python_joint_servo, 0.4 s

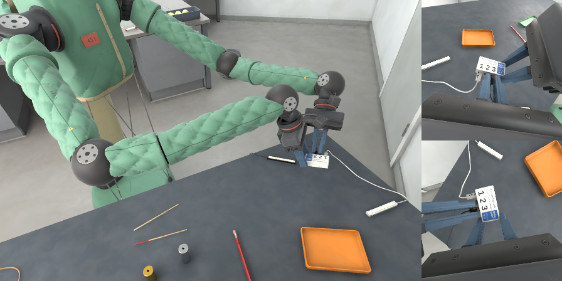R joints 68 25 -68 79 -129 80 43, 995 -74 884, 42 4 -91, 11 -99 0, 34. L joints 58 11 -39 60 -100 75 -59, 1021 -34 896, 10 -76 -64, -99 -10 -3, 9. Torso joints 647. Camera 1057 -696 1471, -40 64 -65, 88 48 -7
right.servo_j([1.195, 0.429, -1.181, 1.387, -2.257, 1.394, 0.757])
right.gripper.move(0.034)
left.servo_j([1.019, 0.195, -0.680, 1.044, -1.740, 1.311, -1.025])
left.gripper.move(0.009)
torso.move(0.647)

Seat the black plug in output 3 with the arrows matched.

right.servo_j([1.194, 0.429, -1.181, 1.388, -2.256, 1.391, 0.755])
right.gripper.move(0.029)
left.servo_j([1.022, 0.185, -0.683, 1.035, -1.742, 1.305, -1.023])
left.gripper.move(0.000)
